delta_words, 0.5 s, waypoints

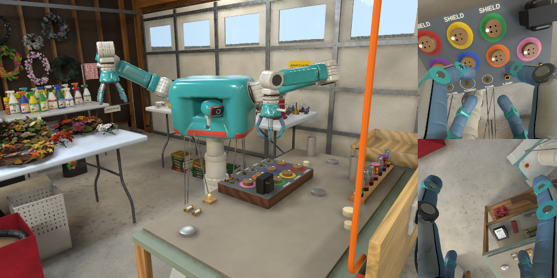R -436 183 1360, 0 100 0, 93 0 -38, 126, tips 0 -73 123, 72 0 123, 0 72 123, -72 0 123. L 226 316 1154, -1 100 -1, -16 -1 -99, 51, tips 0 37 123, 28 0 122, 0 -28 122, -28 0 122. Base. Camera 546, -1 27 96, 100 4 0

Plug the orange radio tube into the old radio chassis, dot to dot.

R right 0t500500500i500500500m500500500r500500500 L right 143 down 32 near 39 ccw 45 open 5t500498501i507500502m500493502r493500502 B500500500
